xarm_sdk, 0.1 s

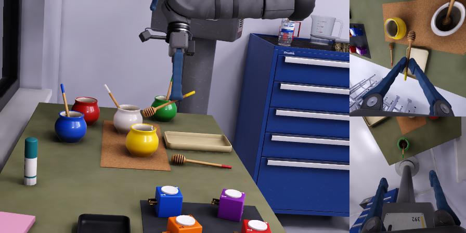R 306 -16 333, -1 0 -100, 16 -99 0, 124. L 613 96 133, 38 17 -91, -88 -25 -41, 5. Camera 1899 410 452, -93 -23 -27, -26 96 11
right.set_servo_cartesian([306.3, -15.6, 333.2, 180.0, 0.4, 9.1])
right.set_gripper_position(850)
left.set_servo_cartesian([612.6, 95.5, 132.8, -155.8, 3.2, -72.6])
left.set_gripper_position(35)

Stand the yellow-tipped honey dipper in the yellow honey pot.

right.set_servo_cartesian([306.1, -15.8, 333.1, 180.1, 0.3, 9.1])
left.set_servo_cartesian([662.9, 84.9, 163.2, -146.9, 21.9, -70.6])
left.set_gripper_position(17)
